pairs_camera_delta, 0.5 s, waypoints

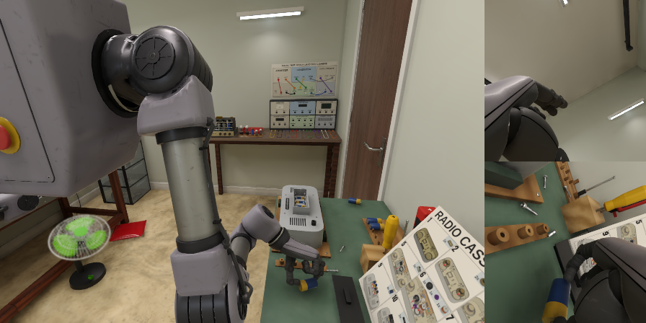R 183 336 668, 18 98 -11, 98 -16 14, 27, tips 15 18 108, 23 75 110, 5 45 62, -12 43 55, -28 40 51. L -534 -44 769, 31 -19 93, 5 98 18, 96, tips 15 12 123, 26 -105 124, 5 -106 125, -16 -106 122, -40 -102 103. Base. Camera 590, -4 -93 -35

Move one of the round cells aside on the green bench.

R: position x=+1 y=+11 z=+5 rotation rx=+0.0 ry=+0.2 rz=-0.2 grip=-15 thumb thumb_x=+1 thumb_y=+6 thumb_z=-1 index index_x=+0 index_y=-7 index_z=-2 middle middle_x=+0 middle_y=+0 middle_z=+0 ring ring_x=+0 ring_y=+0 ring_z=+0 little little_x=+0 little_y=-1 little_z=+1 | L: position x=+0 y=+0 z=+0 index index_x=+0 index_y=+0 index_z=+0 middle middle_x=+0 middle_y=+0 middle_z=+0 | base forward=+0 left=+0 turn_left=+0.0
